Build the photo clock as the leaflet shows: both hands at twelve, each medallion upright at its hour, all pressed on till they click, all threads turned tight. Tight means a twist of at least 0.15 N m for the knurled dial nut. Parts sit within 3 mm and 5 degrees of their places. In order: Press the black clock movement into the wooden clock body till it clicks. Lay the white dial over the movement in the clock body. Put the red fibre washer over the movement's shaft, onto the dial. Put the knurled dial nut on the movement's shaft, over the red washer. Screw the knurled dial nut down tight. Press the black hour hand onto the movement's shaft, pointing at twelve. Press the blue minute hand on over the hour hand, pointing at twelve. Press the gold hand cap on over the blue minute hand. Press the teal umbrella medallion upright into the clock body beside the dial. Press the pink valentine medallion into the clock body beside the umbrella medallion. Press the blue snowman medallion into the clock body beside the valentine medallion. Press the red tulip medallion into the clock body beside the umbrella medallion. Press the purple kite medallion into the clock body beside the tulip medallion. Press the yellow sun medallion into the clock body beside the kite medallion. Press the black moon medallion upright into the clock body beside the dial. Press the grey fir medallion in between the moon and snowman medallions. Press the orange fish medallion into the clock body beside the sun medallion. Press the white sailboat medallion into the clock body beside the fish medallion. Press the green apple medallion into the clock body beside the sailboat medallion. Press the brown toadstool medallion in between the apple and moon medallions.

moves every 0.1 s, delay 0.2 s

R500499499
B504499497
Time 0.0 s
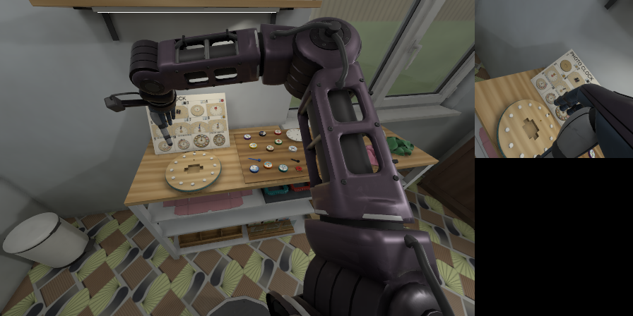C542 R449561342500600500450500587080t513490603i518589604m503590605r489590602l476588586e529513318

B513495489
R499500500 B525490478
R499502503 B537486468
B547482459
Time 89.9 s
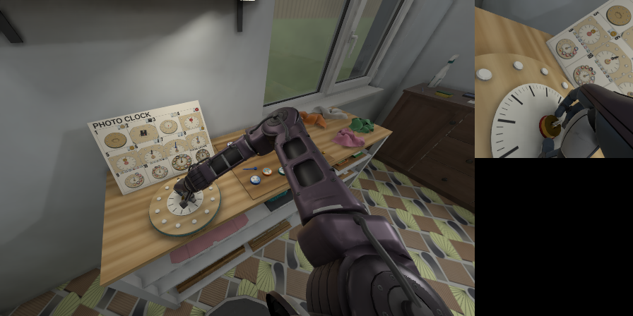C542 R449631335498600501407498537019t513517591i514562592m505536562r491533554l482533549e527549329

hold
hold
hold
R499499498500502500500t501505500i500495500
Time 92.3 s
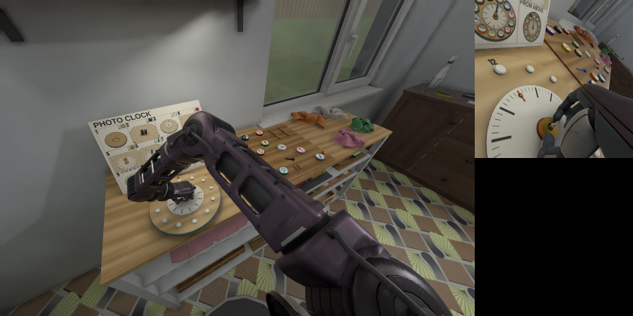C542 R450630335503600502573497569012t514522591i514555592m505537554r492535549l482534544e484545313

hold
R500500501500497500500t500510496i502490496
R500501501500491500500t499500500i503499500r500500501e505500504
R500501501500475500500t498497500i503502500e514497510
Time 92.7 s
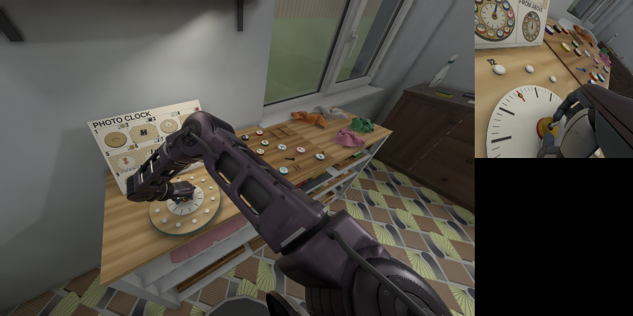C542 R450630335503600502573496569011t515522591i514555592m505537554r492535547l482535544e484545313

R500501502500459500500t499495500i503504500
R500501501500448500500t499494500i501507500m500500502r500500502l500500501e530488517
R500499499499445500500t499495500i498505500m500500505r500500503e541499523
R500499498499446500500t500498500m500499506r500500503l501498503e552511527
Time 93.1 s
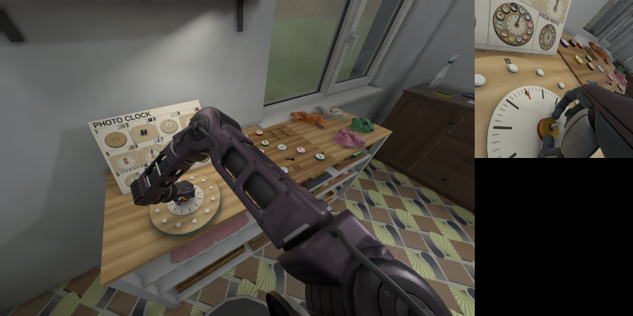C542 R450630336502600503542496591016t514518591i517558592m505537554r492535548l482535544e492542318

R500500500500446500500t500501500m500499506r500500503l500499503e559519526
R499500500500446501500i498500500m500500504e563524522
R499500500500445500500r500500502l501499502e561521516
R500499500500445500500l501499503e550514509
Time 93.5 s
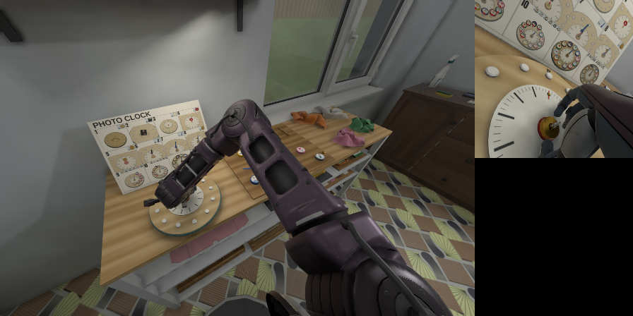C542 R450630335499600503462497593020t513516591i515561592m505536561r492535552l482534547e512548327

R500499500500445500500m500500501r500500501e538504504
R499500499499448501500r500499501e523496502
R499500498499451501500
R498498500500464502500e484471496
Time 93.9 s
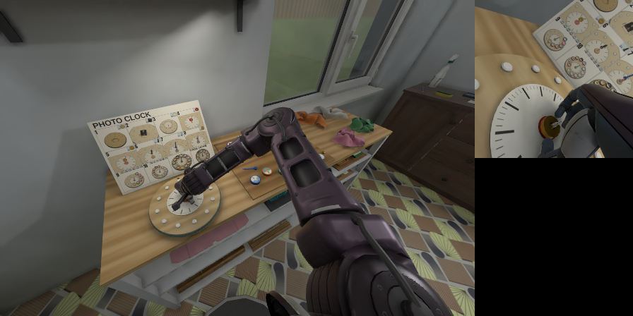C542 R449629335499600502415498552020t513517591i514561592m505537562r492535554l482533550e527549330

Rr500499501
hold
R500498499500500500500
R500499499
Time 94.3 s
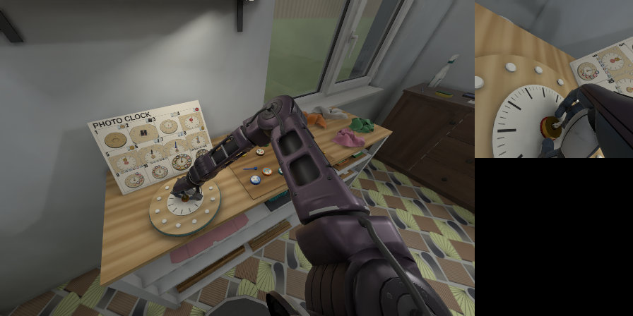C542 R449630336496600501401496515019t513517591i514561592m505537562r492534555l482533550e524543329

Rt501505500i501495500
R500500499500502500500
R500500499500506500500i501495500
R500500498500513500500t500503500i500495500
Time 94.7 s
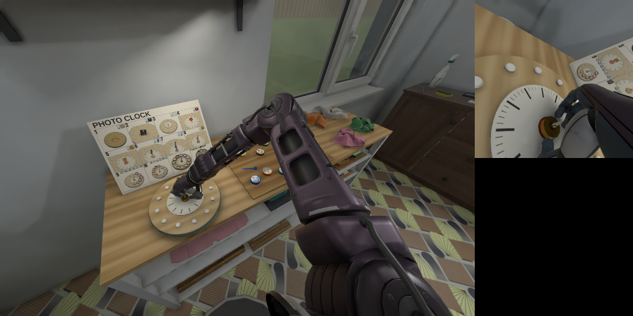C542 R449630336496600501401496515016t514519591i514559592m505537562r492534555l482533550e524543329

R500500499500522500500t500498499i500498499
R501500499500534500500t501506497i501492496m500500498r500500499l500500499
R501500500500543500500t501504498i501494497m500500497r500500498l500500498e501530500
R501500500501548500500t500503499i500496499
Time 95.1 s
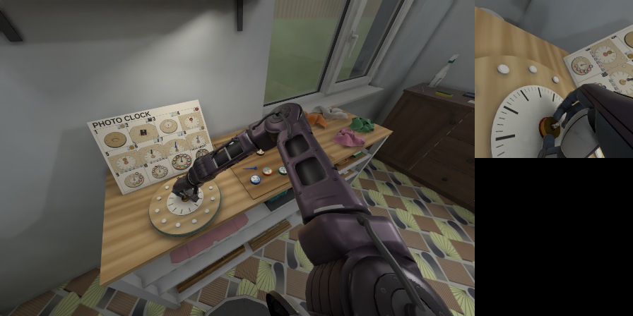C542 R449630335497600501406497535013t514521591i514556592m505537562r492534555l482533550e530554330

R501500499501548500500i501495499m500500498r500500498
R501500498501548500500t500504499r500501498l500501499e469508497
R500501498500548500500t500504498i501494498m500500499l500501499e457492495
R500501498500548500500e447480491
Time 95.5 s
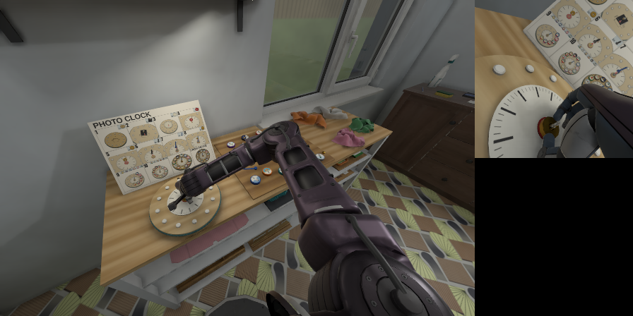C542 R450630336498600503445497583011t514522590i515555591m505537559r492534553l482533548e523561329

R500501498500547499500t501507497i501491497m500500499r500500499l500500499
R500501499501548499500
R500500499501548499500t501509497i502490497m500500498l500500499
R500500499501548499500
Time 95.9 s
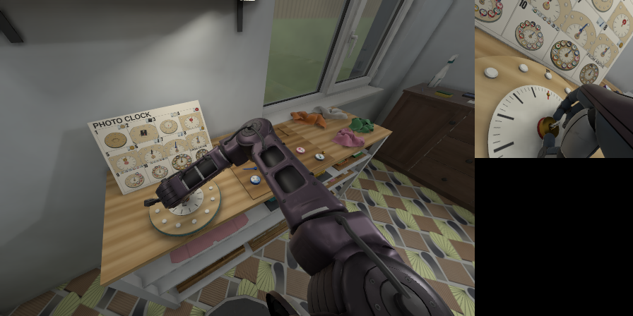C542 R450630335500600503505497600011t514522590i515555591m505537558r492534552l482534547e503553325

R499500499500543500500t501510496i502489495r500501499l500500499
R499501499500527500500e475494483
Rt501511495i501488494m500500499
hold
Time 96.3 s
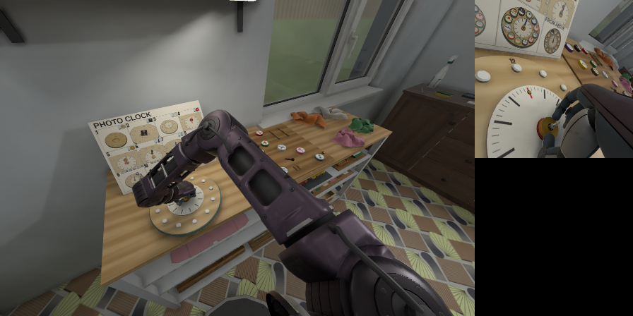C542 R450630335502600503560496580011t514522591i516555592m506537557r492535551l482534546e488547316

Rt502513495i501487494r499500499l500501499
Rt502512495i502488494
R500501500500498500500t501506498i501494498r500500499
R500501500500494500500t500499500i501500500r501500501l500499501
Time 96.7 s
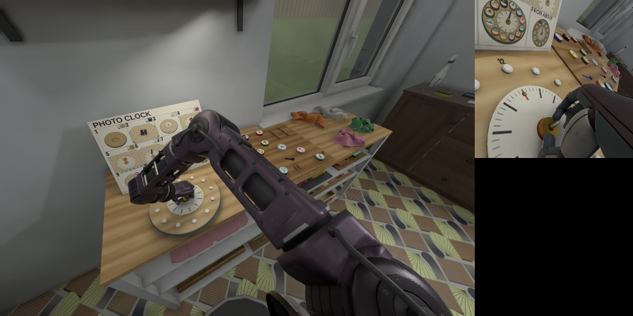C542 R450630335502600503564496577011t514522591i515555592m506537556r492535550l482534545e487546315

R500501501499480500500t499497500i500503500
R500501501499463500500t499495501i500505500
R500501501499450500500t499494500i499507500m500500502r500500502l500500501e530492517
R500500500500446500500m500500504r500499502e545501524
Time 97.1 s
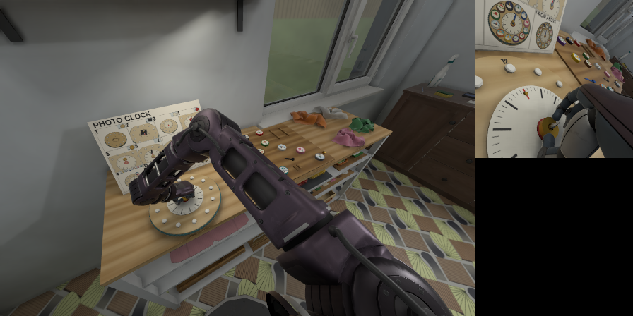C542 R450630335502600503551496586013t514520591i516556592m506537556r492535550l481533546e490543317

R500499499500446500500t500499499m500500505r500498503l500500502e549507524
R500500499500446500500t500501500i499500500m500500504r499499503l501499503e556515523
R499499499500445500500e564522521
R499500500500446501500t500501500m500500502l501500502e560523515
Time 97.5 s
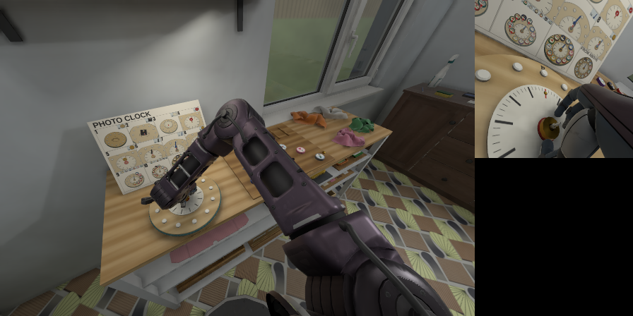C542 R450630335500600503482497598021t513516591i515562592m506536560r492534553l481533547e507545325

R500499501500446501500r500500501e549513508
R499500500500446500500e534503504
R499498500500460501500
R499498500500479501500e509498500
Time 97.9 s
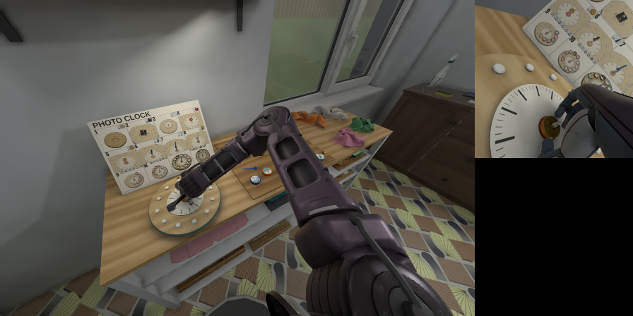C542 R449630335498600502422497562019t513517591i514561592m506536562r491534555l482533550e526550329

hold
hold
hold
hold
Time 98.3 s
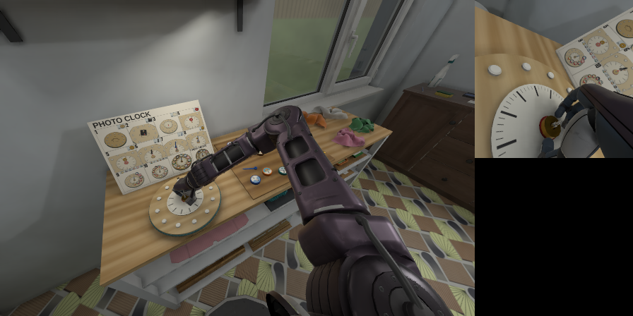C542 R449629336497600502408497538019t513517591i514561592m506536563r492534555l482533550e528549329

R499500499500502500500t500502500i500497500
R499500499500505500500t501510500i500495500
R500500499500512501500i501495500
R500500499500520500500t501503500i501495500
